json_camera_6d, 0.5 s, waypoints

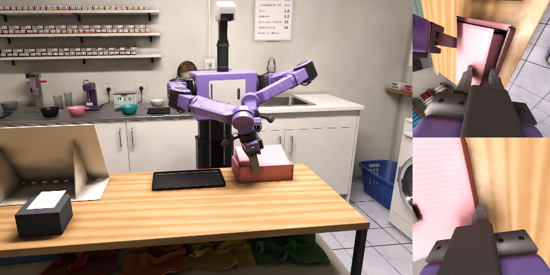R 190 121 1224, 27 92 30, 11 28 -95, 0. L 207 46 1335, 7 96 -27, -9 27 96, 39. Base. Camera 1384, -1 -96 -28
{"right": {"position": [0.190, 0.121, 1.224], "rotation": [0.956, -0.291, 0.026, 0.111, 0.278, -0.954], "gripper": 0.000}, "left": {"position": [0.207, 0.046, 1.335], "rotation": [-0.994, 0.046, -0.103, -0.086, 0.275, 0.958], "gripper": 0.039}, "base": [0.000, 0.000, 0.000]}

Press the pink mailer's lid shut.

{"right": {"position": [0.190, 0.121, 1.223], "rotation": [0.956, -0.291, 0.026, 0.111, 0.279, -0.954], "gripper": 0.000}, "left": {"position": [0.205, 0.049, 1.350], "rotation": [-0.994, 0.049, -0.102, -0.090, 0.199, 0.976], "gripper": 0.065}, "base": [0.000, 0.000, 0.000]}
